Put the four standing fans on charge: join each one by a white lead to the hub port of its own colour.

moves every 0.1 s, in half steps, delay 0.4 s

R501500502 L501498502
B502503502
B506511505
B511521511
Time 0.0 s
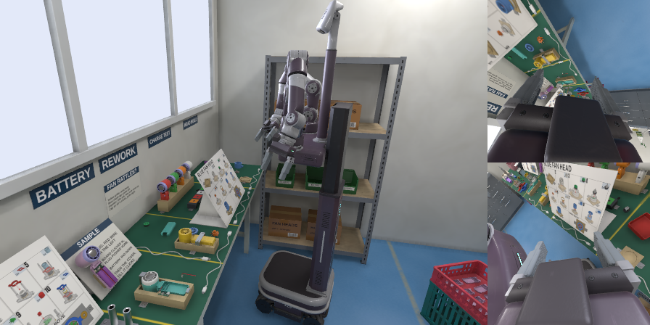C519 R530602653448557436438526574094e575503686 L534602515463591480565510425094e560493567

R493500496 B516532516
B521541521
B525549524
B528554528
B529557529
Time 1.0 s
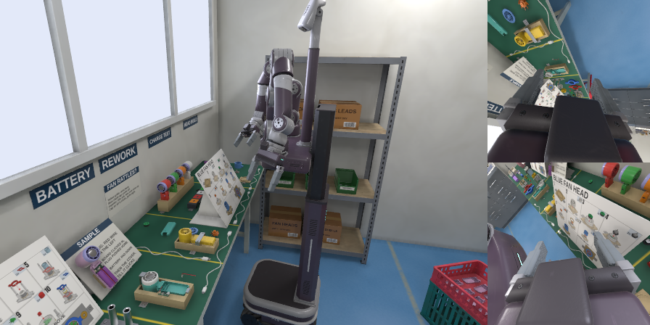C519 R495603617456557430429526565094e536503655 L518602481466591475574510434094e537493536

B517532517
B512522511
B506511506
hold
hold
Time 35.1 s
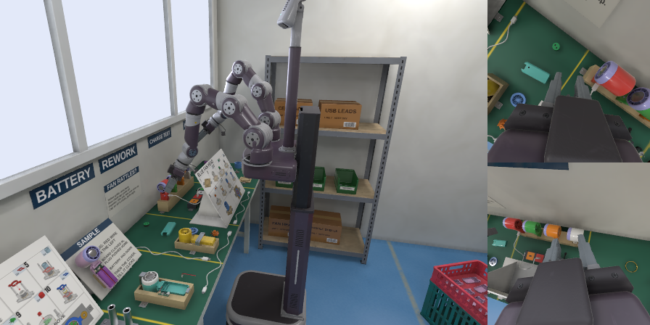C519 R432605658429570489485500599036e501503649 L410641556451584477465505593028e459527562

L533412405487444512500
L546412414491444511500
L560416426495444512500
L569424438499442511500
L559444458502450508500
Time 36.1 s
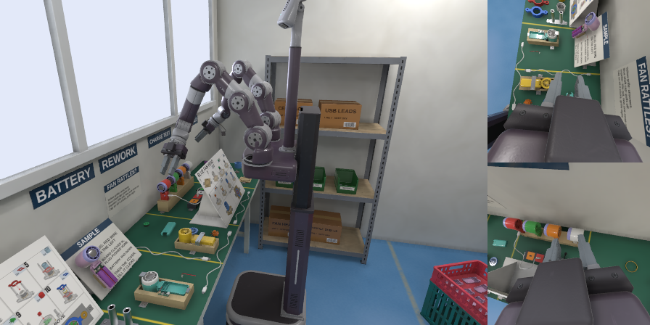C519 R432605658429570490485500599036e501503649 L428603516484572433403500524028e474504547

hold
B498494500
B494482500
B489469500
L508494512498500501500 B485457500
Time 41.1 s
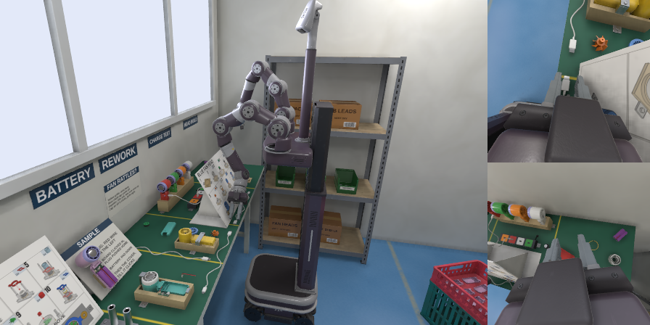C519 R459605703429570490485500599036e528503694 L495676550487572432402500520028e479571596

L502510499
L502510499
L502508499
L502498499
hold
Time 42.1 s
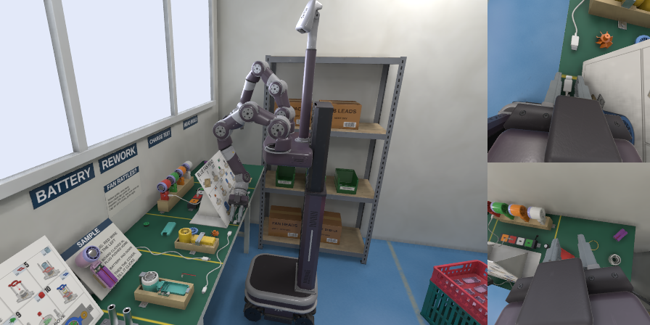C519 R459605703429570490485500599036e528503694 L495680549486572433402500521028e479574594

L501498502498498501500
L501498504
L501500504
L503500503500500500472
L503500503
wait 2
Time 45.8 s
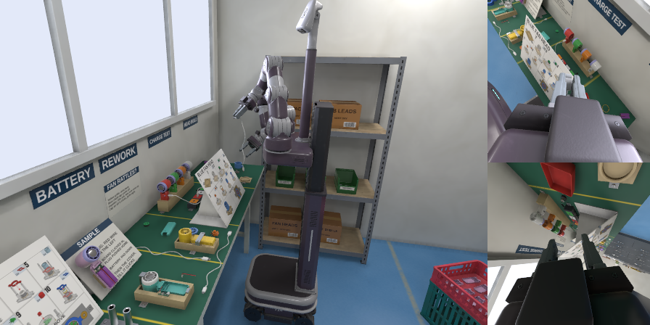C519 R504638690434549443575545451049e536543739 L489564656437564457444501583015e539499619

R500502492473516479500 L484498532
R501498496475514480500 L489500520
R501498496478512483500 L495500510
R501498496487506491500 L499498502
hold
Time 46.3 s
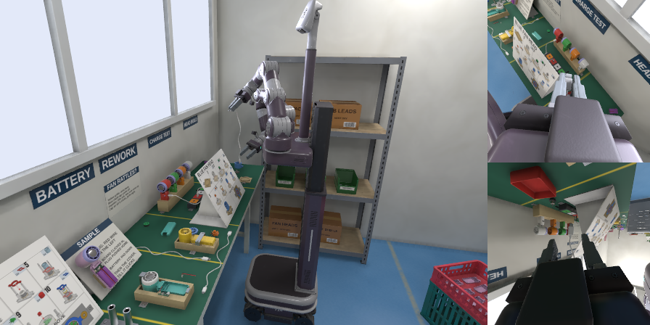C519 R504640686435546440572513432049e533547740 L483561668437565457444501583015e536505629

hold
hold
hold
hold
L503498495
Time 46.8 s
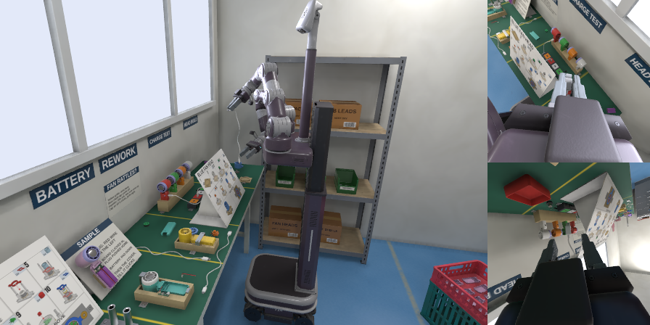C519 R504640686435545438569500428049e533548740 L482561670436564458445500583015e535506630

hold
hold
hold
R493504492500504500497
R485510484501510498493
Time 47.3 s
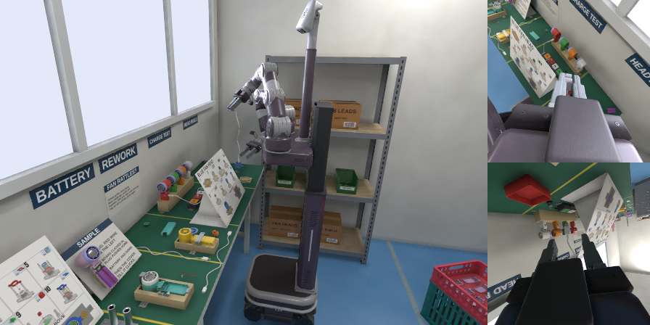C519 R504640686435545438569500428049e533548740 L482561670436564457445500583015e535506630

R476514476501516498500
R473516472502520499500
R474512474500518500500
R478506481500512500500
R486500489
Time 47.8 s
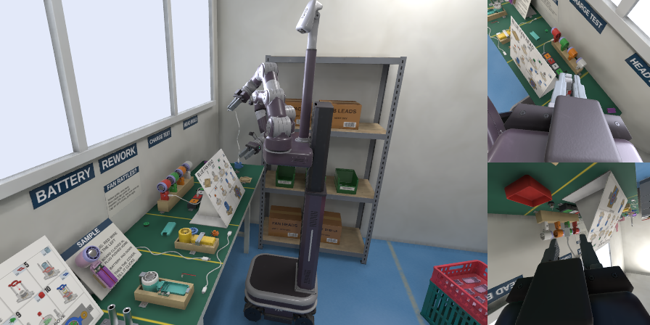C519 R501642683432546443564500423042e528551738 L482561670436564457445500583015e535506630

hold
hold
hold
R496502495501496502494
R491504490499490504460
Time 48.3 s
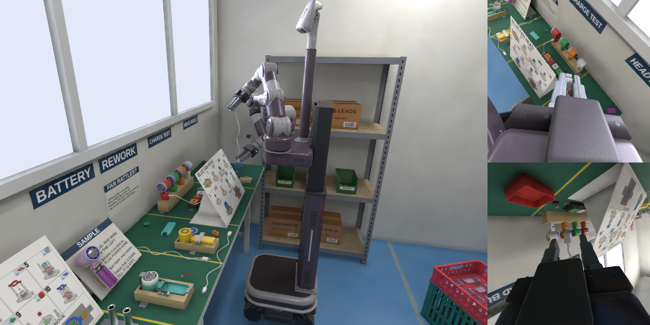C519 R495644680427546449557500418042e520556733 L482561670436564457445500583015e535506630

R491502492499492502460
hold
hold
R503492497
R503468497
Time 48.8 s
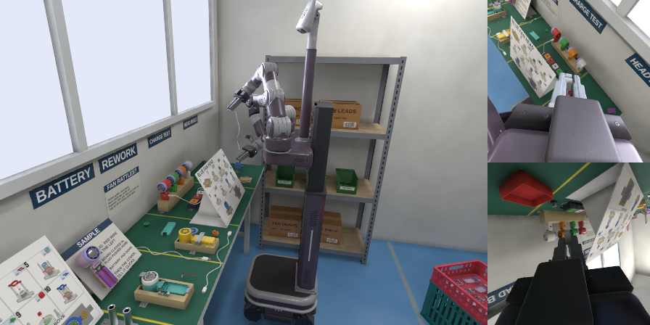C519 R494645679429544446561500420012e519556732 L482561670436564457445500583015e535506630

R501448498
R501460498
hold
L501500498
hold
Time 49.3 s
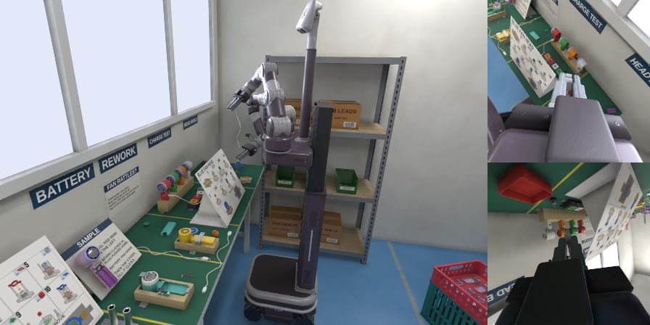C519 R494639679429545446560500420012e519550731 L482561670436564457445500583015e535506630

B501500500
B510500500
B524501501
B537501501
B541501501
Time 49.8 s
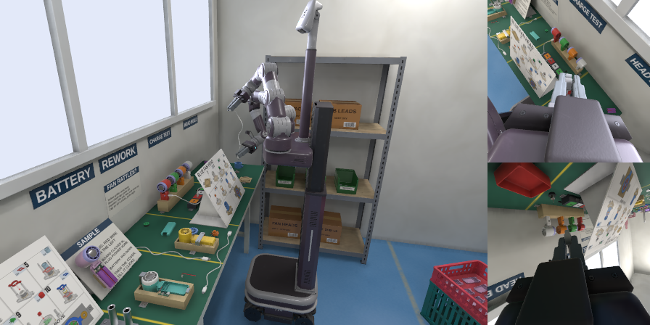C519 R494637679429544446561500420012e520548731 L482561670436564457445500583015e535506630

R489502499 B535501501
B520501501
hold
hold
hold
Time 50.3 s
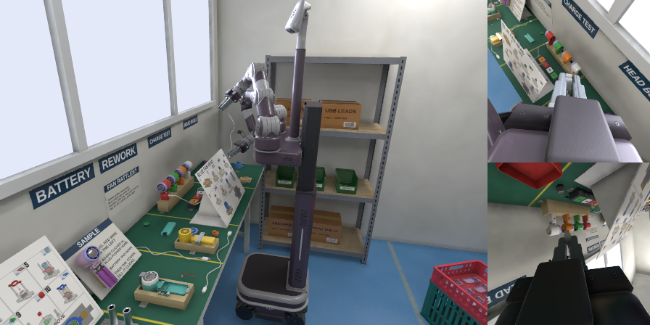C519 R476638682429545445561500421012e502548734 L463562673437565457444501583015e518506633

hold
hold
hold
hold
hold
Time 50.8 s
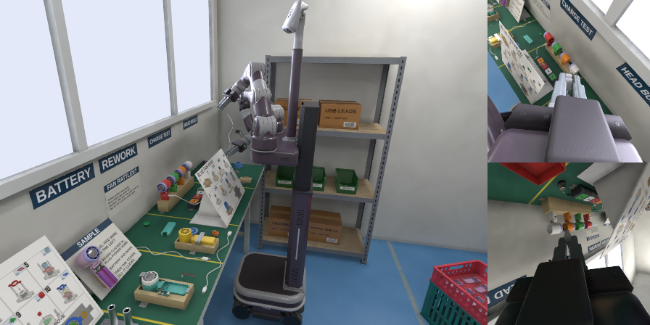C519 R477637681429544446561500421012e501548734 L465560672436564457444500583015e517506633

hold
hold
hold
hold
hold
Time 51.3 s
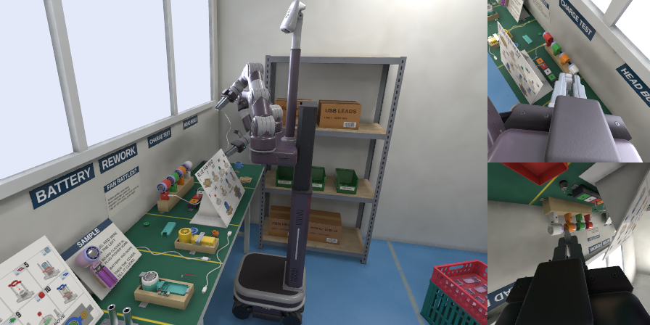C519 R476637682429544446561500421012e501548734 L464561672437564457444500583015e517506633

L499500496
R501498498506494500500 L484510488502500501500
R499496498513486500500 L460524478505500503500
R484490501519478501500 L432544468517506508500
R468486505525474501500 L413562461528512511500
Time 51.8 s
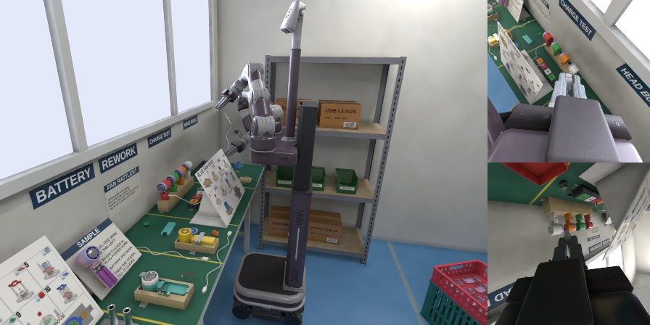C519 R476637682429545445561500421012e501548734 L463561672437564457444500583015e517506633

R455490503531470499500 L413576459535520506500
R446498501535468498500 L424582462535528498500
R446510499537466499500 L444586464532536489500
R448522494539464499500 L460590464529540479500
R450534487541462498500 L477594463525542472500
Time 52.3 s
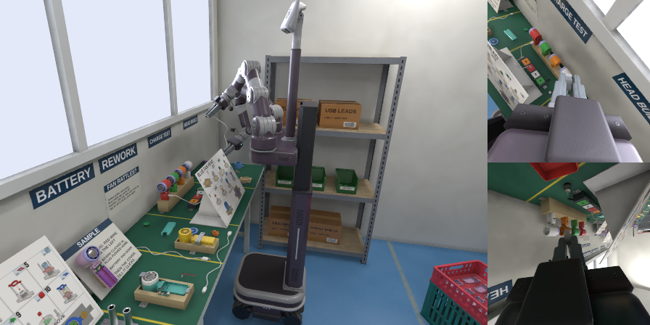C519 R469635683440555442576514436011e496535725 L445575665430566473451482585015e510503625

R455540482543460498500 L489594462521542467500
R460544478544458500500 L500596456518542461500
R462542476544456500500 L507594454513542459500
R465538473546454501500 L513594450507540460500
R467534472547452503500 L515594450503536462500
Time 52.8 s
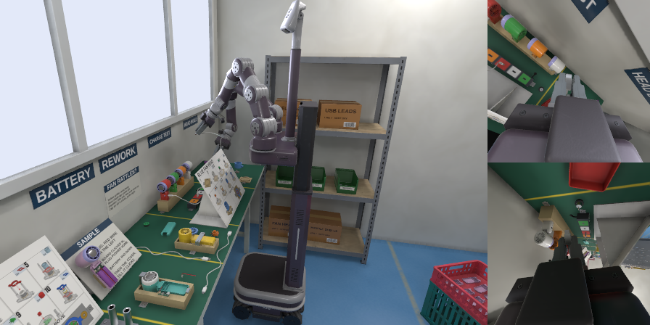C519 R453643680463578450593531479012e486529707 L434602654446582518479466592015e499502614

R471528471543452504500 L518590449497532461500
R471524473542452507500 L520588446491532461500
R472518477542452509500 L519586444485530465500
R472512477540452509500 L519584444481526470500
R473506479537454512500 L516580447478522473500
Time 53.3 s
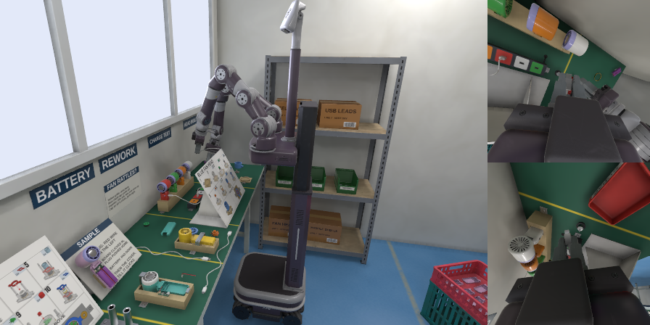C519 R445653673477593471591531528012e477532687 L436625643484593533497466594015e478512609

R474506483535454513500 L513576452474520476500
R477506484536452515500 L512572455470518477500
R471510488537450518500 L509574454469518480500
R433494486532448532500 L507574460472516483500
R485512492523462516500 L503548476481510491500
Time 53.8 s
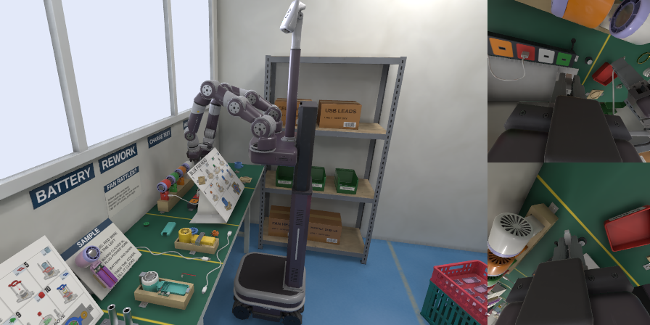C519 R437656667476597495566520572012e476535671 L441647630519597517510481598015e462531608

hold
R505502503
R505502503500500500500
hold
hold
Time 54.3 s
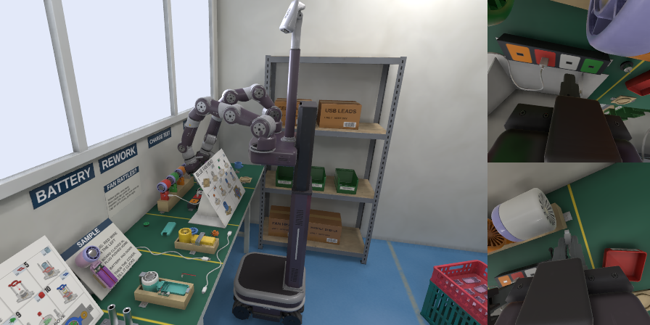C519 R431659664462592508534506594011e485543665 L442661621533594495519498598000e457548612

R502498499 L502498499
hold
hold
hold
hold
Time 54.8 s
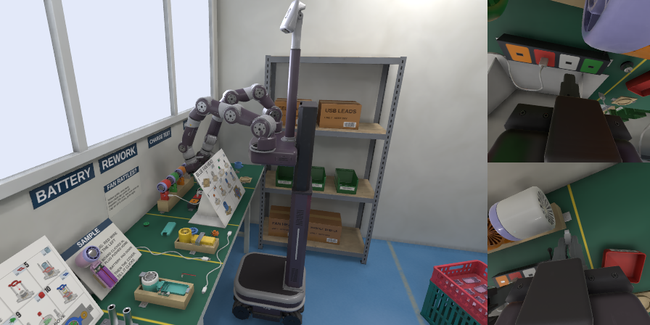C519 R431659664462592508534506594011e485544665 L442661622533594495519498598000e457548612

hold
hold
hold
hold
hold
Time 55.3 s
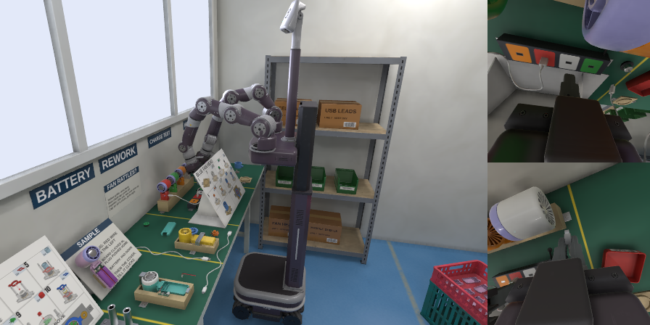C519 R431659664462592508534506594011e485544665 L442661622533594495519498598000e457548612

hold
hold
hold
hold
hold
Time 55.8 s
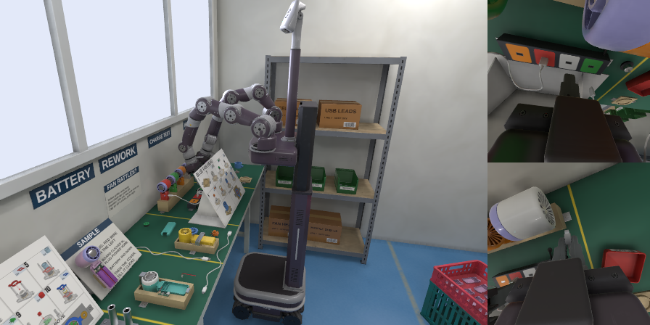C519 R431659664462592508534506594011e485544665 L442661622533594495519498598000e457548612

hold
hold
hold
hold
hold
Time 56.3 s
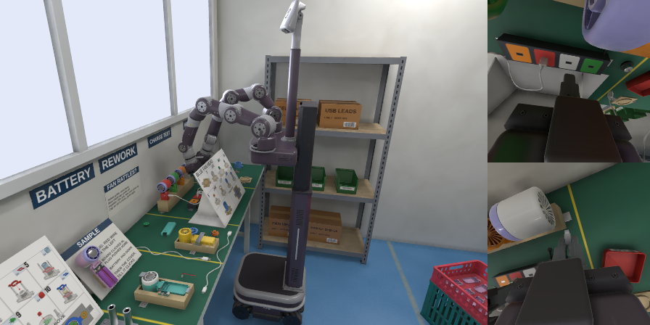C519 R431659664462592508534506594011e485544665 L442661622533594495519498598000e457548612

hold
hold
hold
hold
hold
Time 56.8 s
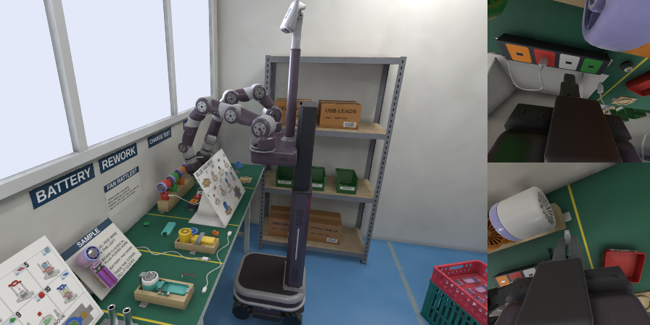C519 R431659664462592508534506594011e485544665 L442661622533594495519498598000e457548612

hold
hold
hold
hold
hold
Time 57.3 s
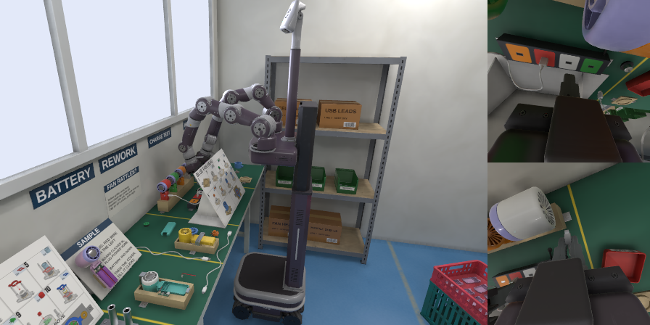C519 R431659664462592508534506594011e485544665 L442661622533594495519498598000e457548612

hold
hold
hold
hold
hold
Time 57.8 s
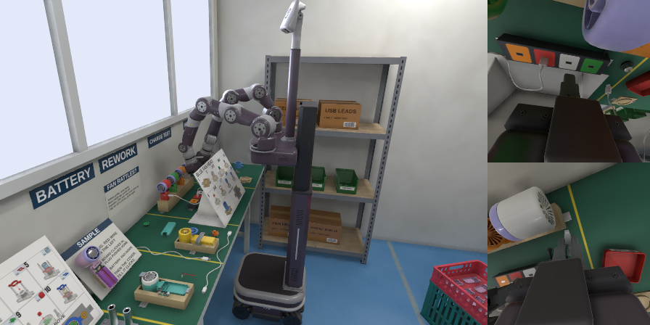C519 R431659664462592508534506594011e485544665 L442661622533594495519498598000e457548612

hold
hold
hold
hold
hold
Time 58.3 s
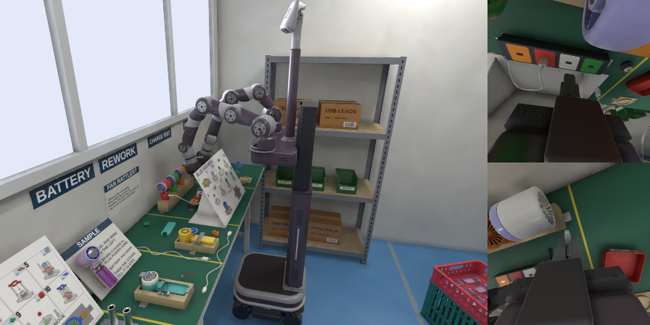C519 R431659664462592508534506594011e485544665 L442661622533594495519498598000e457548612

hold
hold
hold
hold
hold
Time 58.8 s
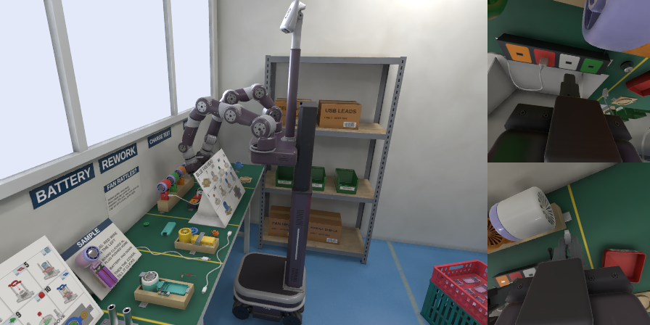C519 R431659664462592508534506594011e485544665 L442661622533594495519498598000e457548612

hold
hold
hold
hold
hold
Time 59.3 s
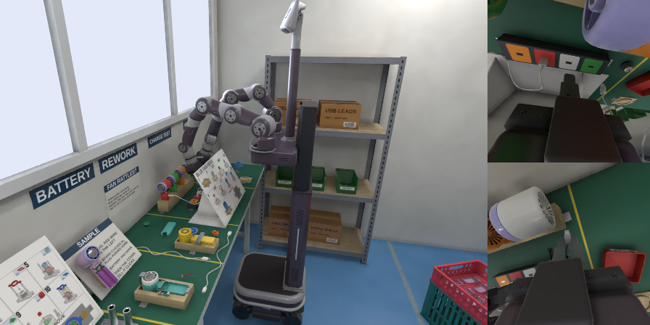C519 R431659664462592508534506594011e485544665 L442661622533594495519498598000e457548612

hold
hold
hold
hold
hold
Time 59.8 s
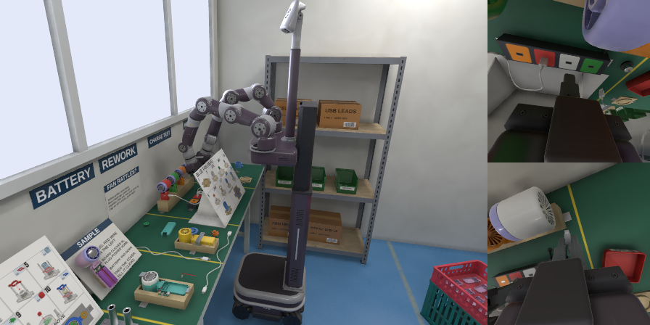C519 R431659664462592508534506594011e485544665 L442661622533594495519498598000e457548612

hold
hold
hold
hold
hold
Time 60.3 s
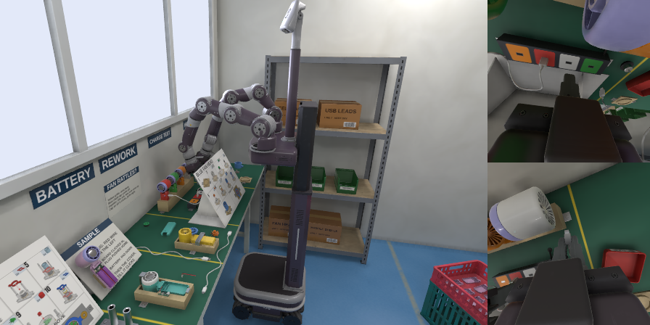C519 R431659664462592508534506594011e485544665 L442661622533594495519498598000e457548612

hold
hold
hold
R504490507 L502484501502488499510
R506482513 L501468504506474498509
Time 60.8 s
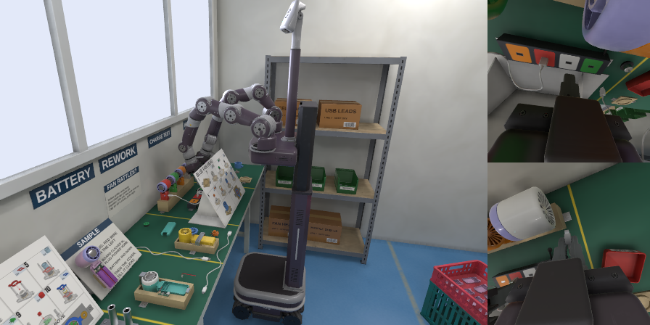C519 R431659664462592508534506594011e485544665 L442661622533594495519498598000e457548612

R508480519 L503450510508458498500
R507484523 L504436513510448497508
R506490521496498499500 L503432516512444497500
R505494517489498499500 L499436517512444497516
R503496510478496496500 L497438520511444495500
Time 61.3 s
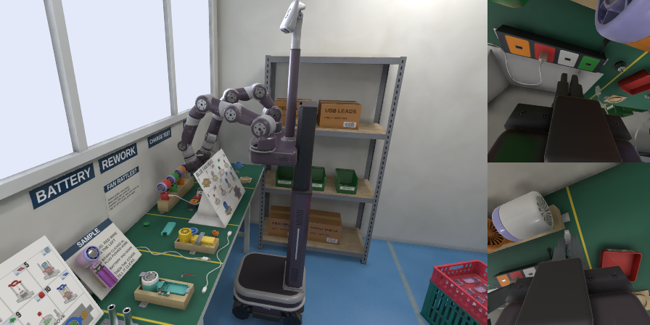C519 R432656667462592508534506594011e486541667 L442655623534594504501495600008e457542609

R498492507465494496500 L497440520513444494524
R497486503460492497500 L497442518513444494500
R494480502461492501500 L496444514512442492515
R492472502464490504500 L493444512512442490500
R491466505465488508500 L493444510512444490506
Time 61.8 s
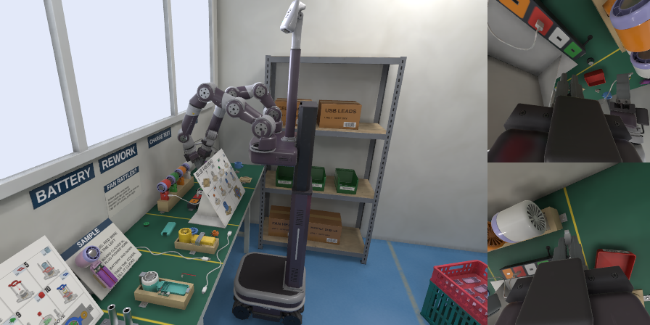C519 R432654671465593492532520593011e487540676 L441638627527591531451486586025e462527601

R490460509468486511500 L490444507510446493500
R487454514471486515500 L488444503510446491500
R489452518474484518500e514510542 L487444500512446490500e518480489
R490454522478480523500 L486444496514444490500e532464480
R493458527485478525500 L488442493514444490500
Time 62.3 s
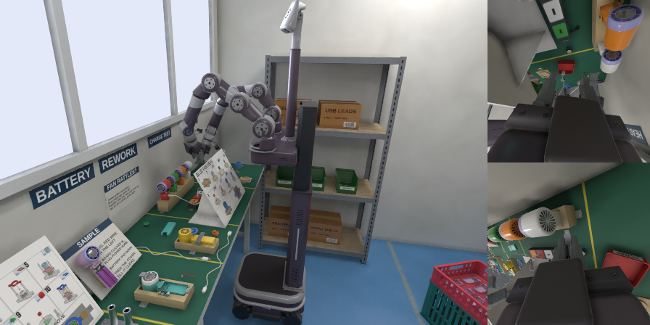C519 R429647672463583459520550584011e487540689 L439624630511586551414483547046e469516595

R498464530488476529500 L489446491513446488500
R500472529493474531500 L489452491513446488500
R501482525495474533500 L490462493513448488500
R500490515497480526500 L494476493512458490500
R502494506499488517500 L496488495508468493500
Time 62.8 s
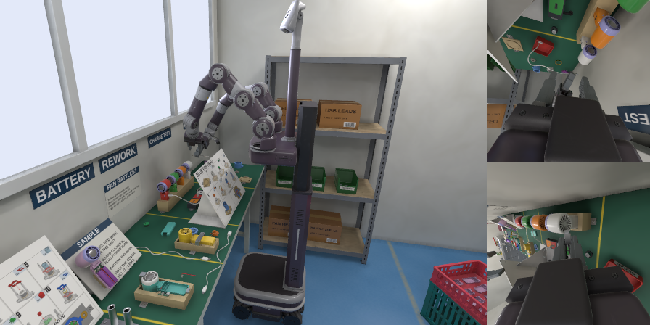C519 R427635679458566438492566575011e491542700 L435609629490579561401490496046e479506589

R502496499500494508500 L499494496505484496500
L502496499502496499500
hold
hold
hold
